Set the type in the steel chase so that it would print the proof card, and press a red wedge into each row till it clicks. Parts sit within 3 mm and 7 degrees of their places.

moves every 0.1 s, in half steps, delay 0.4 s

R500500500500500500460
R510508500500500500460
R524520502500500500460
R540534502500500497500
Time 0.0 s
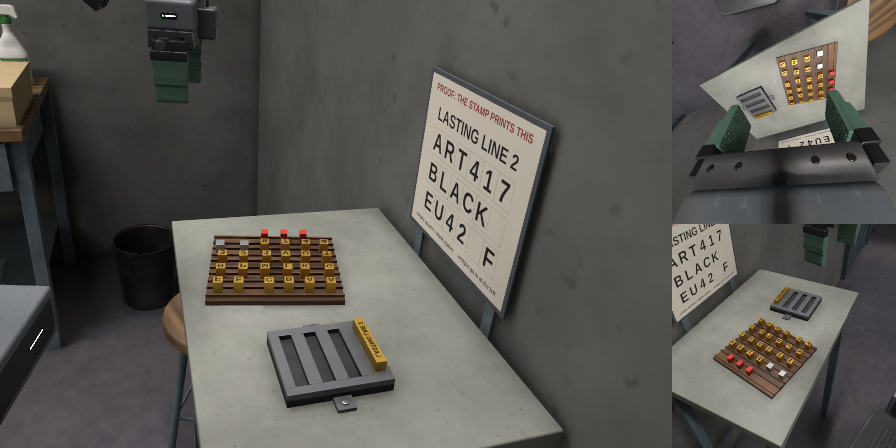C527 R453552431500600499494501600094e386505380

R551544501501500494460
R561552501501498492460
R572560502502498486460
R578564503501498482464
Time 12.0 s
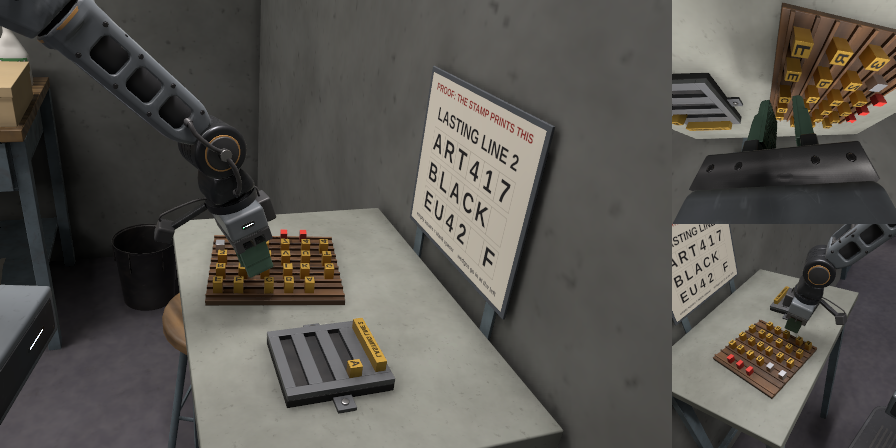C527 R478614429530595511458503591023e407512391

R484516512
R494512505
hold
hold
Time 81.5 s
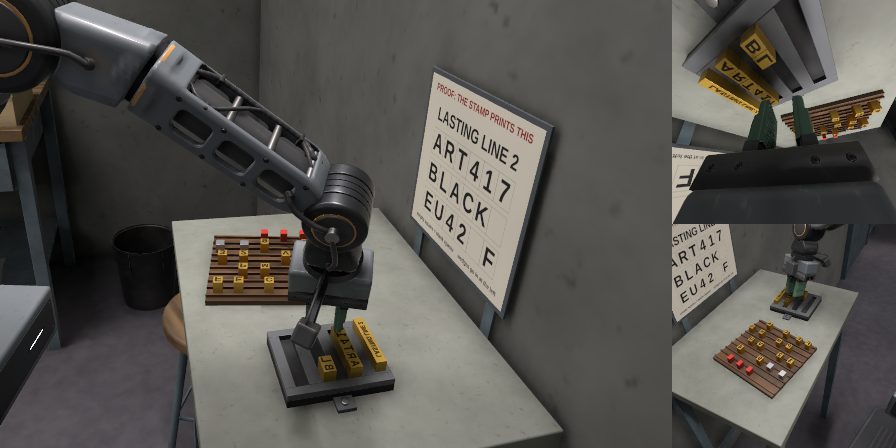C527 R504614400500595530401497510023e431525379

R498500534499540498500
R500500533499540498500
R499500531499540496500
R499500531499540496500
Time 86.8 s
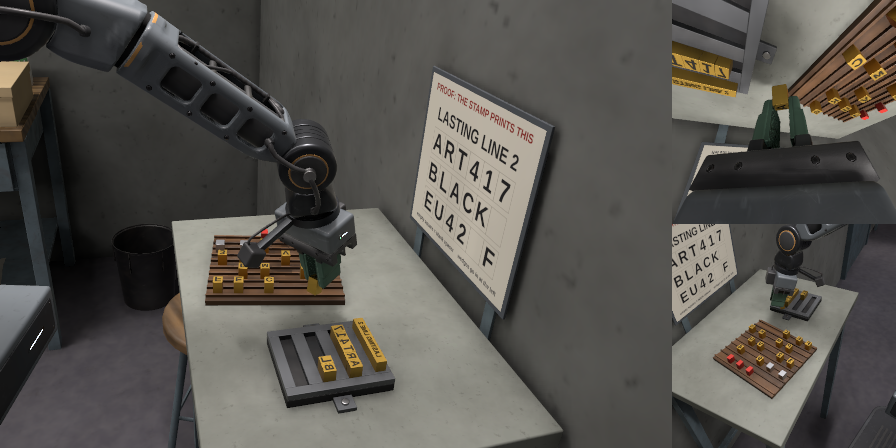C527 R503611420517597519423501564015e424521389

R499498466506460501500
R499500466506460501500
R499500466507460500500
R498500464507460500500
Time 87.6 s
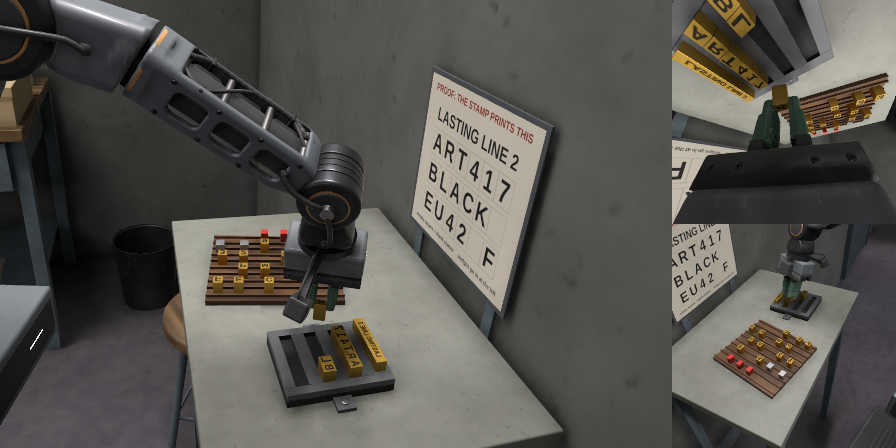C527 R503611405499595532400497506015e429523381

R499512476506476498500
R501514484
R501510492
hold
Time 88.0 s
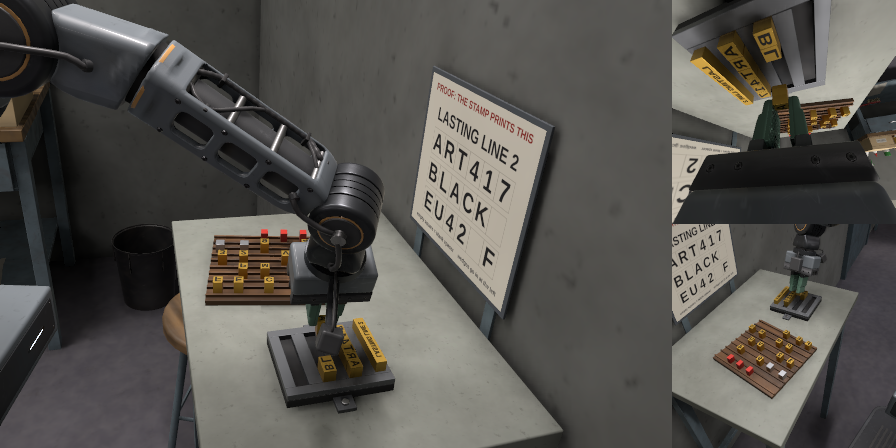C527 R503611397491593537403499477015e432526377

hold
hold
hold
R500514500
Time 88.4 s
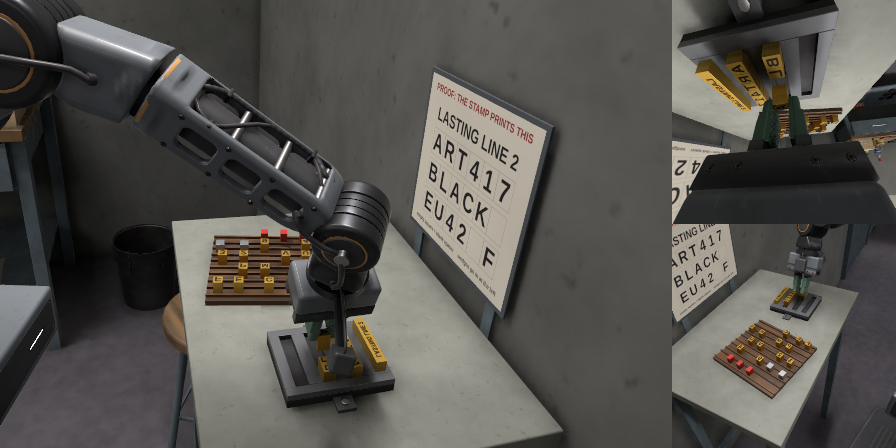C527 R503614394489592538404500471015e434527375

R502528499500500503500
R500532497
R502524496
R500518497
R502514496
hold
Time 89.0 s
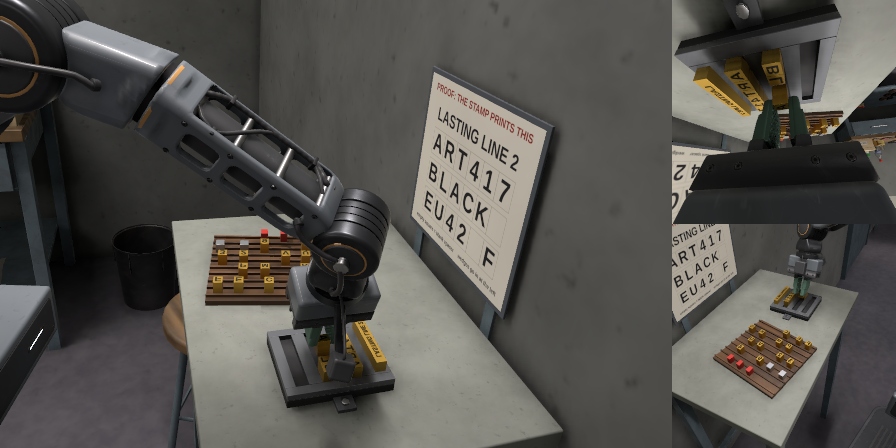C527 R503616394488592537404500471015e435529375

hold
hold
R500502500500500500510
R500502500500500500508
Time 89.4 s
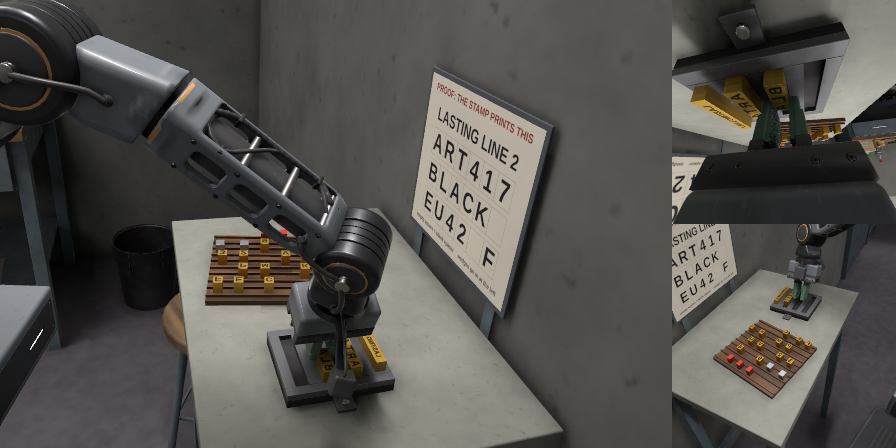C527 R503621393487592537404499471015e437531374

hold
hold
hold
hold
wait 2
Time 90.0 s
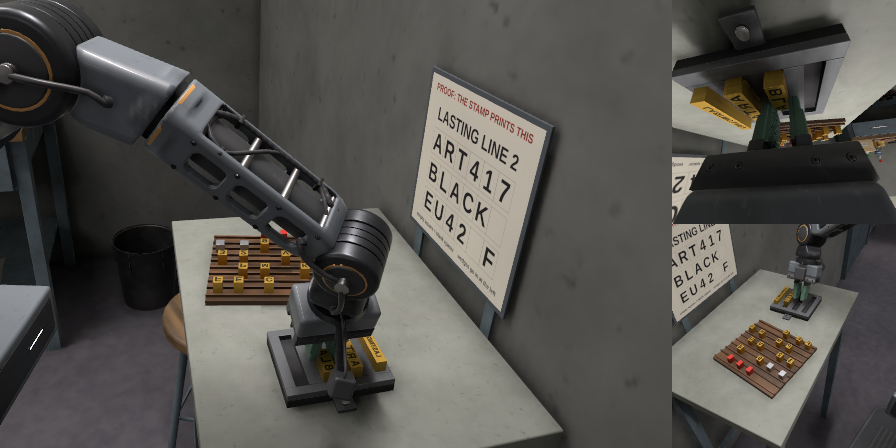C527 R503621393487592538404499471015e437531374

R500484500
R498470501498502501500
R497468510496516501500
R496476521491530502500
R492486529488538501500
R490492533488540501500
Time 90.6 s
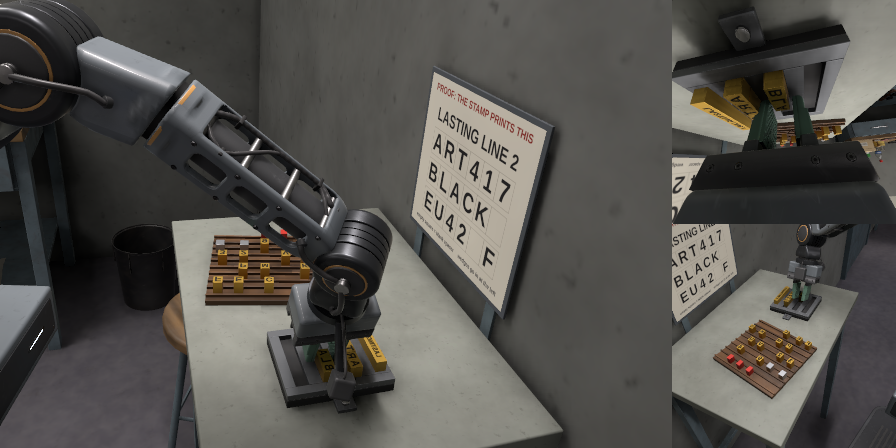C527 R503620393487592538404499471023e437531374

R489494531491540502500
R490496530493538500500
R490498530493538500500
R489500531493540500500
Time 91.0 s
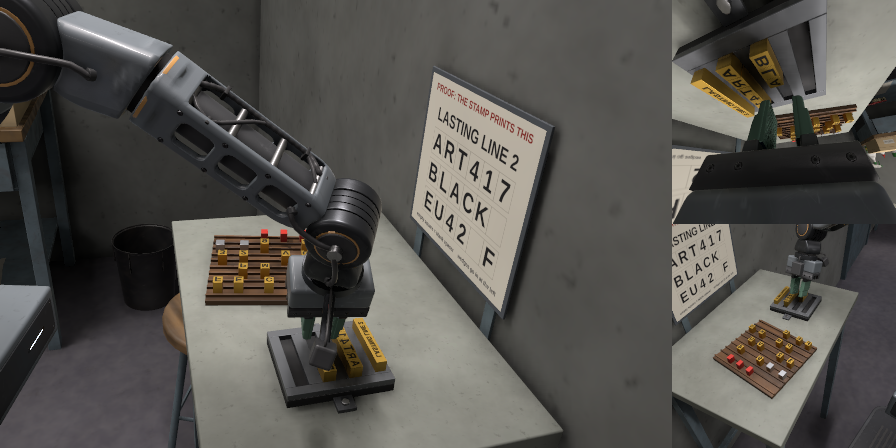C527 R502615397493594534401497489023e432526377

R489500531494540499500
R490500530496540498500
R490500530496540498500
R489500529498540497500
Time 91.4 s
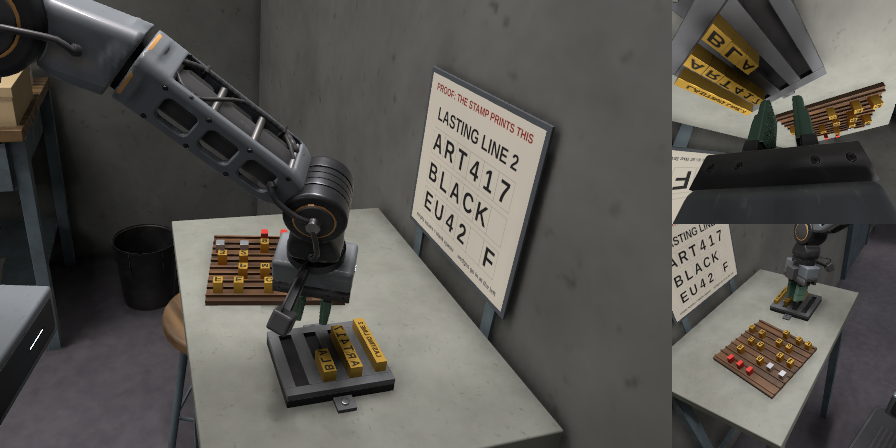C527 R500614403501596529401496514023e427522380

R488500530499540498500
R489498529500540497500
R488498527499538496500
R488498527499540496500
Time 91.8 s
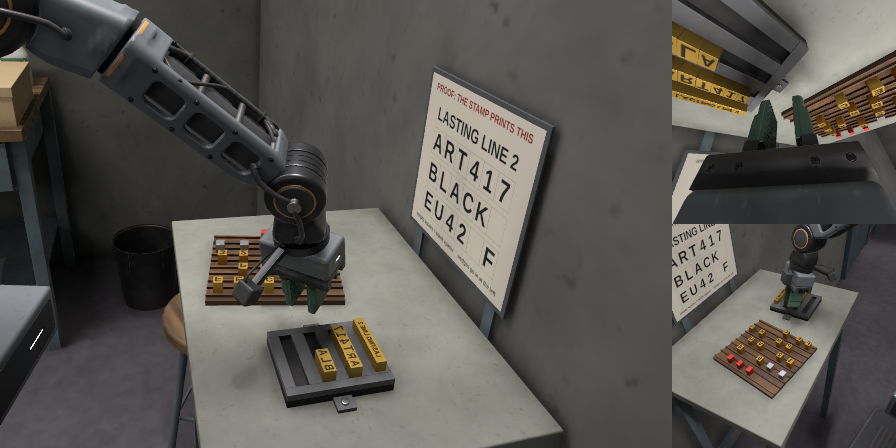C527 R498614409510597524410498543023e423519384

R488498527502540496500
R488500527504540495500
R485500527502540493500
R485500527504540492500
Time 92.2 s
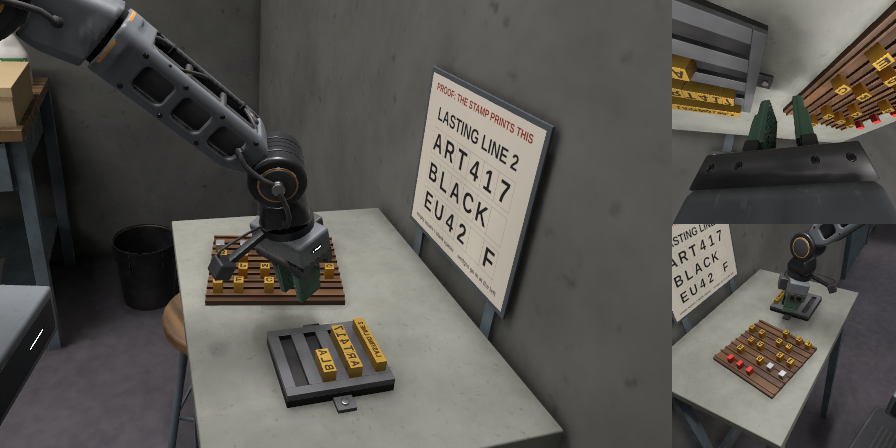C527 R496614416518597519426501567023e419517387

R485500527505540494500
R485500524507540492500
R484502525507538492500
R484504525507536492500
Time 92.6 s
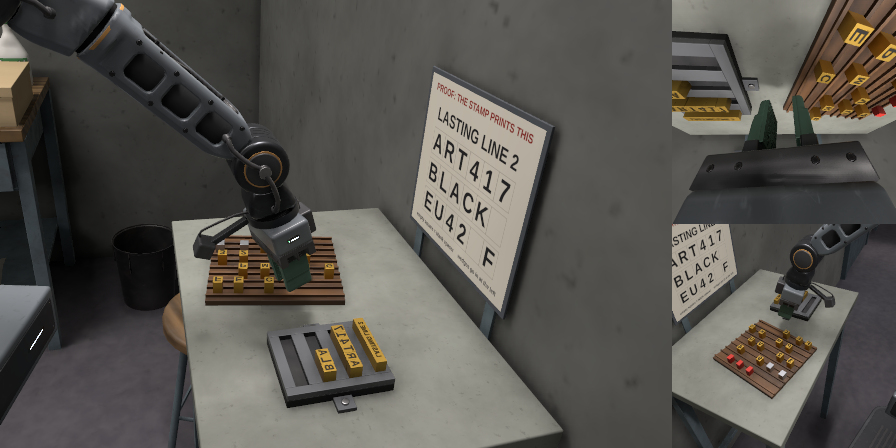C527 R492614422528595512451503587023e416516390

R489510521505524494500
R493514513
R495512506
hold
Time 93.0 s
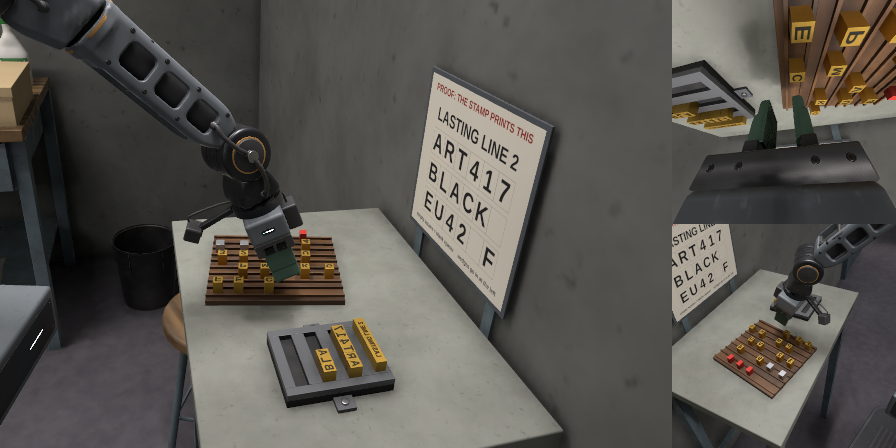C527 R489614427536593507478502598023e413515393

R500500500
hold
hold
R500512500
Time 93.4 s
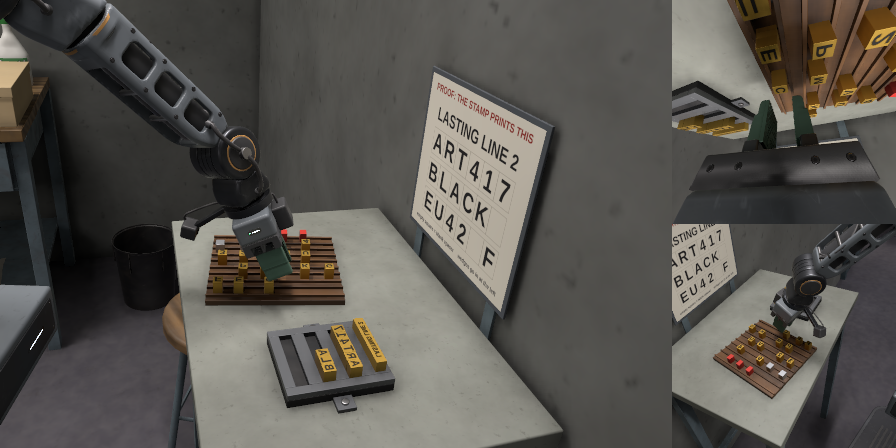C527 R487616431539592505488500599023e412515395

R498524501
R498526501
R500518500
R499510498
hold
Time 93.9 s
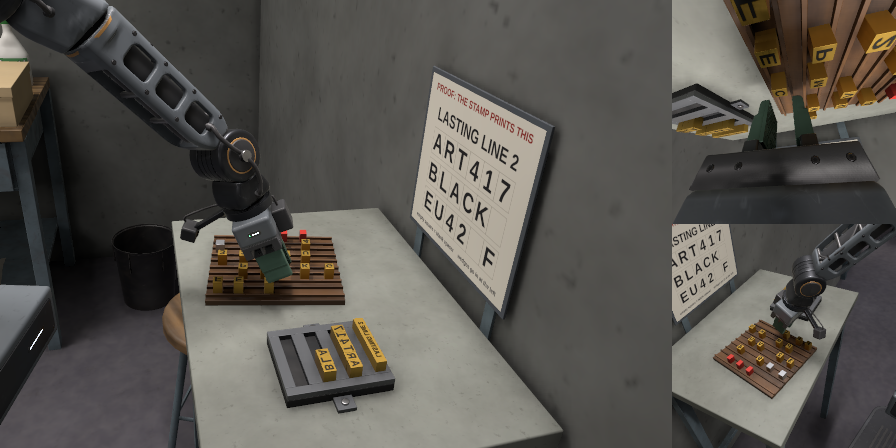C527 R487617431539592505488500599023e413516395

R500500500
hold
R500500500500500500477
hold
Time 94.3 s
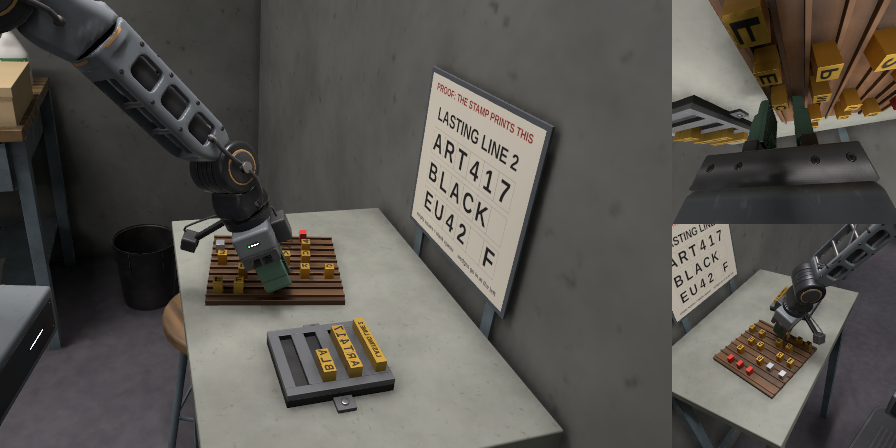C527 R487621431539592505488500599023e415517397

hold
hold
hold
hold
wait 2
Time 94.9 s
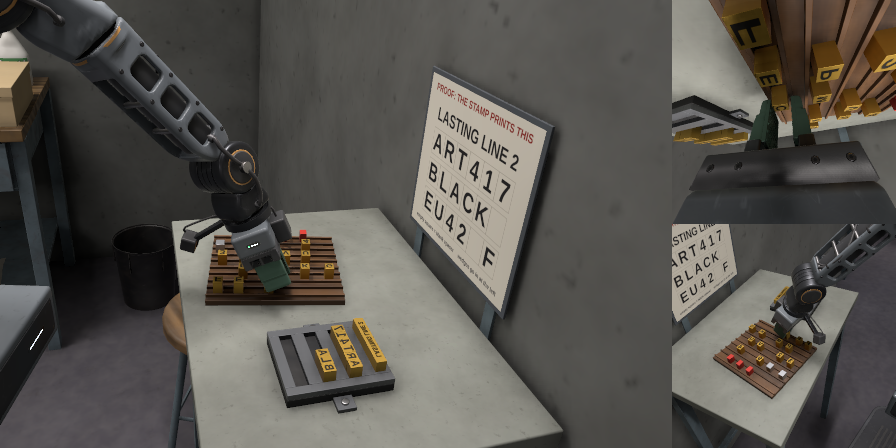C527 R487621431539592505488500599019e415517397

R500486500
R500470500498498501500
R501464502496484505500
R503466500495470506500
R507472492495462509500
R511478484495460509500
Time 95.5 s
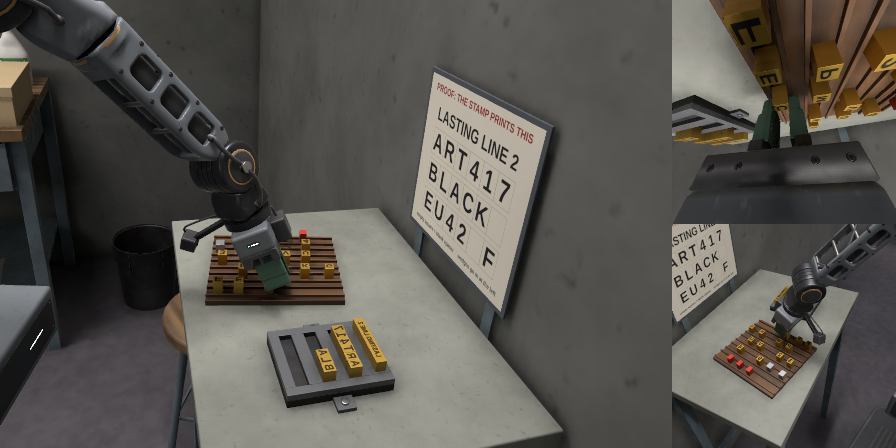C527 R487621431539592505488500599015e414517396

R514486479495460506500
R515492476495460506500
R513496475496460505500
R513496475496460505500
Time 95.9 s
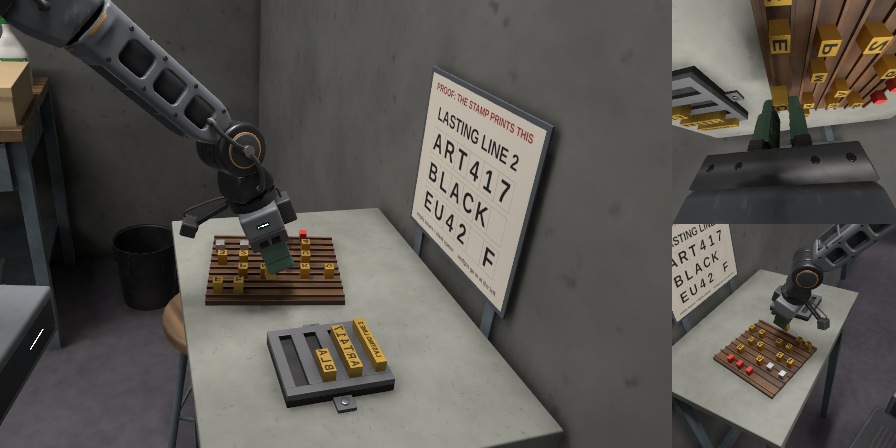C527 R488614431535593508474502597015e412515393

R512498473498460504500
R512500473499460506500
R514500472501460504500
R514500472500460503500
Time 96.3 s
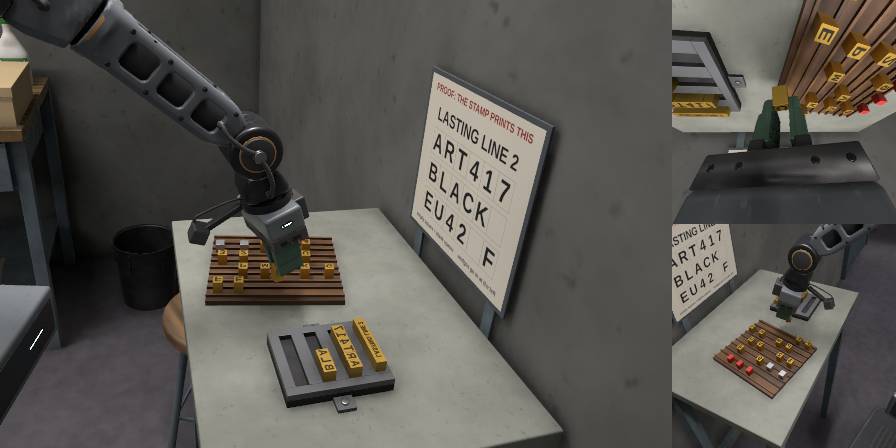C527 R491611426526596514444503583015e414515390

R512500473501460502500
R511500471501460502500
R512498470501460502500
R511498471504460502500
